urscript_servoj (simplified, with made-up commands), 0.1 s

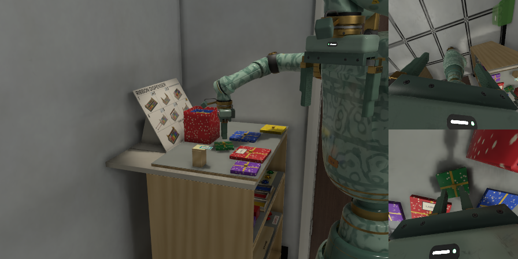R joints 90 78 -99 107 109 -88 61, 417 -427 68, 0 0 -100, -8 -100 0, 28. L joints 143 72 -104 110 -126 146 -168, 379 379 368, 1 0 -100, 50 -86 0, 110. Torso joints 316. Base. Camera 700 948 502, -11 -95 -28, -99 12 -3
right: servoj([1.5632, 1.3583, -1.7210, 1.8667, 1.9030, -1.5435, 1.0628])
right: rq_move(190)
left: servoj([2.4975, 1.2580, -1.8189, 1.9223, -2.1949, 2.5554, -2.9299])
left: rq_move(0)
set_torso([0.316])
set_base([0.000, 0.000, 0.0000])

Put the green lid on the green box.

right: servoj([1.5552, 1.3547, -1.7224, 1.8616, 1.8945, -1.5318, 1.0578])
set_base([0.000, 0.000, -0.0001])
